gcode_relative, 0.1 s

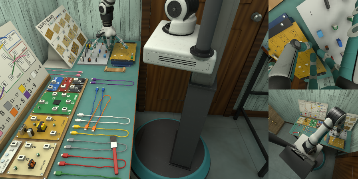R 504 -171 856, 0 0 -100, 41 -91 0, 20, tips 0 -18 147, 112 -37 129, 11 15 147, -10 14 147, -112 -36 130. Base. Camera -31 914 1461, 24 -74 -62, -95 -32 1

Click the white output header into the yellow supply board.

G91 G1 X14.6 Y-1.3 Z0.2 A-0.2 B-0.1 C9.0 S20.2
